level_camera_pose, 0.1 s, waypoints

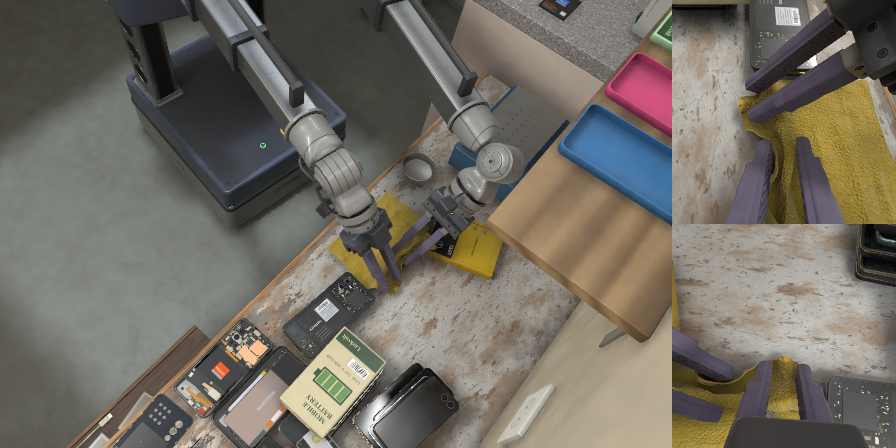R 166 952 395, 44 80 -41, -68 0 -74, 20. L 193 947 445, -54 78 -32, -68 -18 71, 20. Camera 1740, 7 88 47, 100 -7 0
R541738349544580459432500426020 L548737361446578468432482571020

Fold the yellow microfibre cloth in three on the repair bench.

R542735348549575455432500426020 L547737363446577467431482571020
